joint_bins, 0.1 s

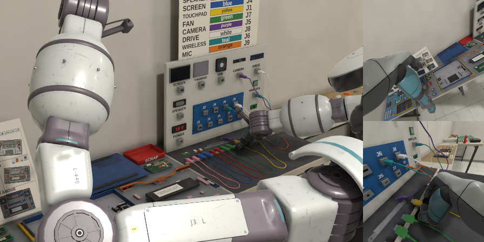R joints 110 51 -99 84 32 -69 145, 932 -447 9, 57 9 -82, 18 -98 1, 11, tips 24 36 133, 26 81 135, 9 54 92. L joints 129 77 -55 110 86 -98 30, 608 460 483, 0 0 -100, -100 0 0, 119, tips 21 14 152, 30 -130 154, 6 -130 154. Torso joints 380. Base. Camera -397 959 887, 72 -58 -38, -63 -78 1

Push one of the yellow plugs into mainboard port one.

128 128 128 128 128 128 128 28 128 128 128 128 128 128 128 128 128 128 128 128 128 128 128 128 255 128 128 128 128 128 128 128 128 128 128 128 128 128
